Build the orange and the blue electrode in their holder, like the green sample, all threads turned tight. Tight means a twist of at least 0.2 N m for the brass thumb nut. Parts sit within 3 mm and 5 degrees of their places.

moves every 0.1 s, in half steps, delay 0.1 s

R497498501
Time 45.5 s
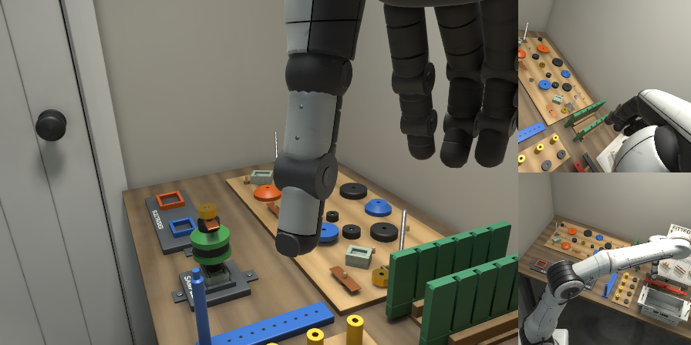C522 R519528314499600500568500573136t521485675i530648677m506649678r482650673l460647646e405466326

Ri499500500m500498500
Ri497500500m500473498r500485502l500497502
Ri494500500m501437479r501441491l502469509
Ri493500499m502424446r502417458l509424494
Rm503448440r503433425l510416454
Rm502480459r502472437l506449436
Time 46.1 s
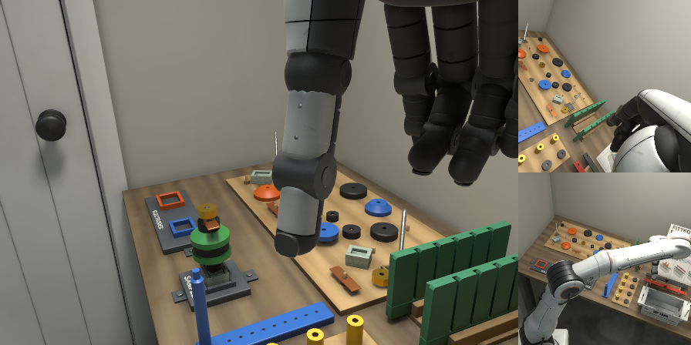C522 R519528314499600500568500573108t521484675i524647677m507582652r483585659l464605654e405466326

Rm501496485r501496469l501488453
Rm500499492r501500493l500502480
Ri500501500m500500494r500500497l501502492
R500502512t500506501i500496500r500500498
R503506528499498497500t500511501i500490500
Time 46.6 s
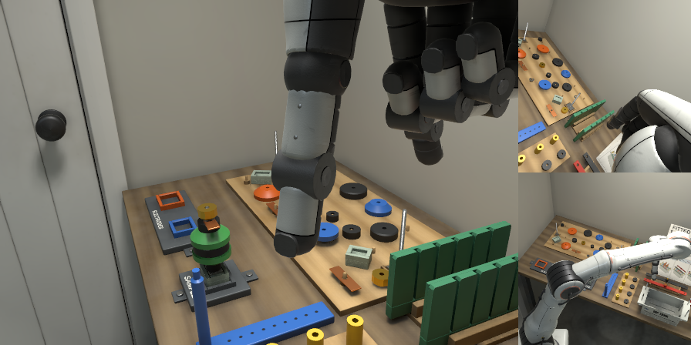C522 R519528314499600500568500573097t521484675i522643678m509562607r486557595l469555586e405466326

R506516545496494495500t500514501i500488500
R507532559494492494500t500513500i500489500
R510546573495492492500t500512500i500488500
R512554584495490490500t500512500i500489500
R512558591495488490500t500512500i500489500
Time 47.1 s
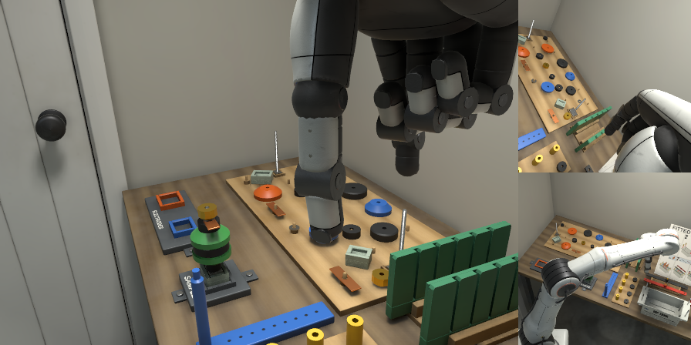C522 R521535326503600497565500576068t522504677i522625678m509562606r486557594l470556585e403465330

R510558590495488490500t500511500i500489500
R511560589495488490500t500510500i500488500
R513560590495488490500t500510500i500488500
R512560591496488488500t500510500i500488500
R512560591494486487500t500510500i500488500
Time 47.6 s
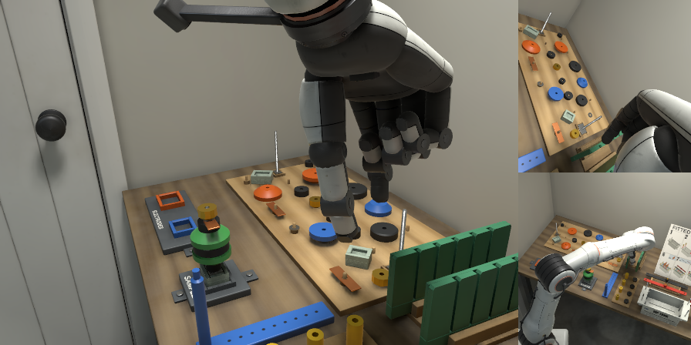C522 R525551348511599493556500583044t522520677i522608678m509562606r486557594l470556585e403465336

R511558586493488488500t500510500i499494500
R512558584495488490500t500510500i499496500
R509552578498488489500t500505499i500492498m500500499r500500499l500500499
R507548569498490492500t501520495i503476493m500500496r500501496l500500497
R508540558498492492500t500502500i500501500m500500501r500501500l500499500
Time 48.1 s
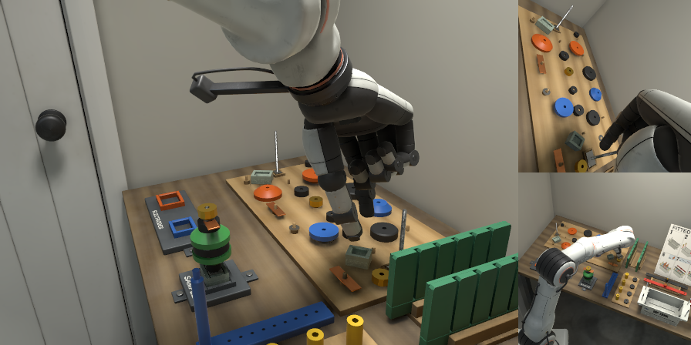C522 R529568373521597488546501589020t522536676i522594678m509562605r486557594l470556585e409467342

R505534547498494492500t501510498i501494498m500500499r500500499l501500499
R503530533499496494500t499492502i498513503m500500502r500500502l501500502
R501524520
R501516510t499493502l500500501
R499506502
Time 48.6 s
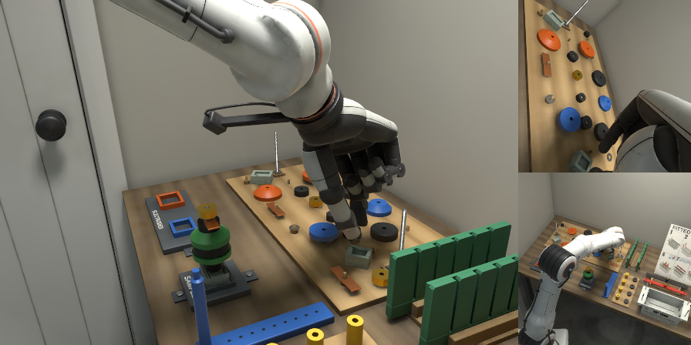C522 R531578384526596487542501591015t521541676i522592677m509562605r486557593l470555585e413469345

hold
hold
hold
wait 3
R497496501
hold
